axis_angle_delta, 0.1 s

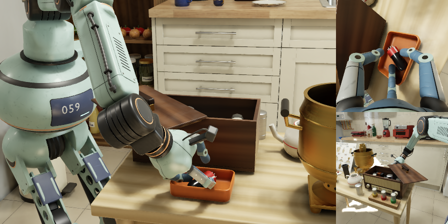R 578 -48 767, -1 74 -67, 19 -66 -73, 42, tips 0 -29 147, 25 15 147, -26 15 147. Base. Camera 1137 -675 1209, -67 65 -35, 70 71 -3

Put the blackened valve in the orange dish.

position: 0.0 -0.4 1.0; rotation: 0.73 -0.66 -0.20 0.1; gripper: 5.1; thumb: 0.0 -0.4 0.0; index: 0.4 0.2 0.0; middle: -0.5 0.3 0.0
base: 0.0 0.0 0.0
